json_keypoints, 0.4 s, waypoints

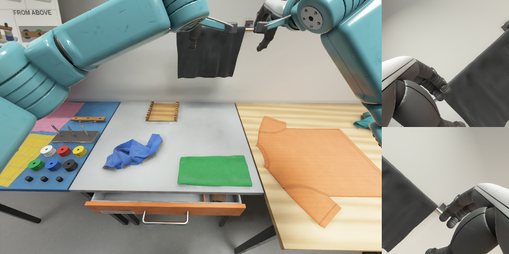R 664 -201 1175, 58 -1 -82, 82 -1 58, 45, tips 15 17 124, 21 77 125, 4 77 125. L 664 -6 1175, 58 0 -81, -81 1 -58, 46, tips 15 -16 124, 21 -77 125, 4 -77 125. Base. Head 0 45. Camera 175 -2 1293, 71 0 -70, 0 -100 0
{"right": {"points": [594.6, -200.2, 1273.2, 637.3, -200.7, 1156.4, 690.7, -201.1, 1194.2], "thumb": [14.6, 16.8, 124.2], "index": [21.1, 77.3, 125.2], "middle": [3.8, 77.1, 125.0]}, "left": {"points": [594.8, -5.9, 1272.7, 637.6, -6.1, 1155.9, 691.3, -6.6, 1194.2], "thumb": [14.9, -16.3, 124.2], "index": [21.2, -77.2, 124.9], "middle": [4.3, -77.2, 125.1]}, "base": [0.0, 0.0, 0.000], "head": [0.001, 0.785]}

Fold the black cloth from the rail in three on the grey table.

{"right": {"points": [598.6, -197.9, 1271.3, 640.9, -198.4, 1154.4, 694.4, -198.7, 1192.0], "thumb": [14.7, 16.6, 124.2]}, "left": {"points": [599.0, -3.4, 1270.6, 641.5, -3.7, 1153.7, 695.1, -4.1, 1191.6], "thumb": [15.0, -16.8, 124.2]}, "base": [74.9, 21.2, 0.003], "head": [0.003, 0.784]}
